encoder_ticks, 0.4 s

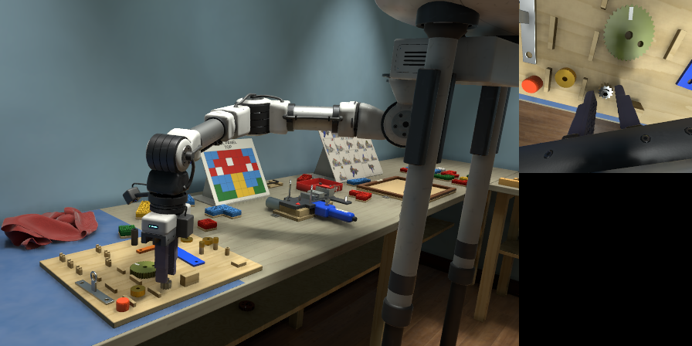R joints -29 88 -98 91 -92 82 86, 392 529 43, 0 0 -100, 56 -83 0, 26. Torso joints 612. Base. Camera -254 925 397, 71 -68 -20, -68 -73 7
1722,3053,933,3084,1003,2983,3022,26,612,0,0,2048

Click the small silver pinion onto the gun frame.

1721,3048,928,3081,998,2978,3022,0,612,0,0,2048
